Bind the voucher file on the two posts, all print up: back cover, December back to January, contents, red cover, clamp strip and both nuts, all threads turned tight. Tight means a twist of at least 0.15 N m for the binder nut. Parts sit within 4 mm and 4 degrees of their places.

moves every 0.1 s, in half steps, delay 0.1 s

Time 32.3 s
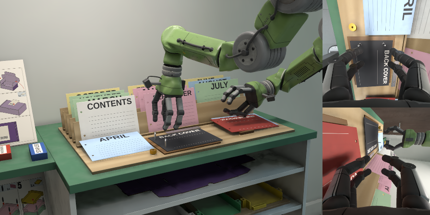C515 R553591579412526461478404484026t518479647i518521647m482520647r482479647e632525550 L497593542486599500459494591059t518538647i518462647m482462646r482538646e554532482

B499444499
B499439499
B499438499
B499441499
B500447499
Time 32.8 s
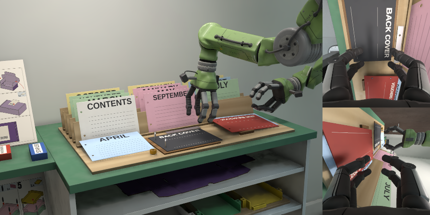C515 R579591591412526461479403484026t518479647i518521647m482520647r482479647e658525562 L523592555485599500459494591059t518538647i518462647m482462646r482538646e580532494

B500455499
B500466500
B499478500
hold
hold
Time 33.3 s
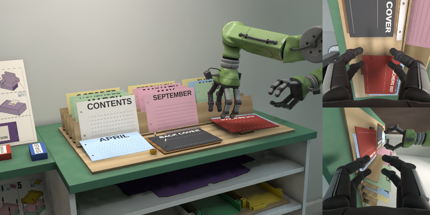C515 R599591601411525461479403484026t518479647i518521647m482520647r482479647e677525571 L543592564484599500459494591059t518538647i518462647m482462646r482538646e599532503

hold
hold
hold
hold
hold
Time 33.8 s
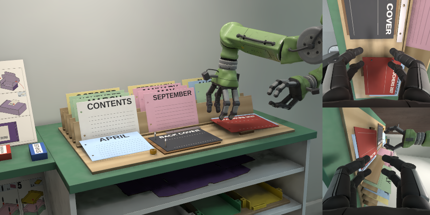C515 R597591600412526461479404484026t518479647i518521647m482520647r482479647e677525571 L541593563485599500459494591059t518538647i518462647m482462646r482538646e599532503

hold
hold
hold
Re496490508 L498512498e500492502
L500526500e498496502
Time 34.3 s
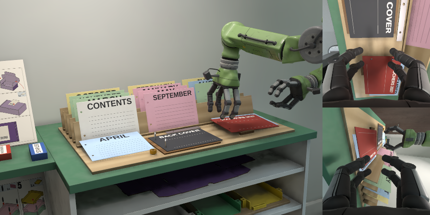C515 R598591600412526461479404484026t518479647i518521647m482520647r482479647e678525571 L542592564485599500459494591059t518538647i518462647m482462646r482538646e599532503

L502540502
L502546500502498500500
L502536498
L500520498
L500510500
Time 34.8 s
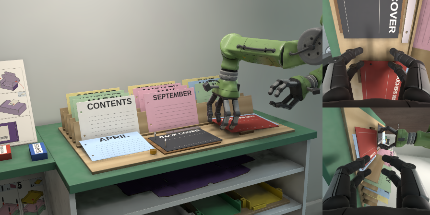C515 R598591600412526461479404484026t518479647i518521647m482520647r482479647e677524572 L542602564485599500459493591059t518538647i518462647m482462646r482538646e599533503

L500506498
L502504498
L502504498
L502506498
L500506498
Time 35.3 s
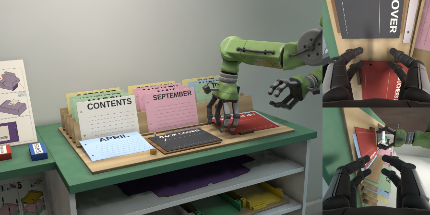C515 R598591600412526461479404484026t518479647i518521647m482520647r482479647e677524572 L542604564485599501459493591059t518538647i518462647m482462646r482538646e599533503

L500506498
L500506498
L502506498
hold
hold
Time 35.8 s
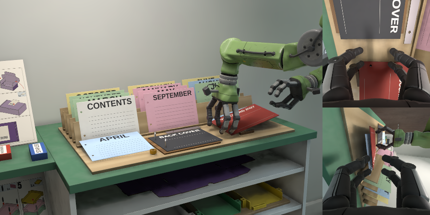C515 R598591600412526461479404484026t518479647i518521647m482520647r482479647e677524572 L542605564485599501459493591059t518538647i518462647m482462646r482538646e599533503

R494508496
R486518495500498502500
R476528493500498504500
R470534491502498504500
R471530487
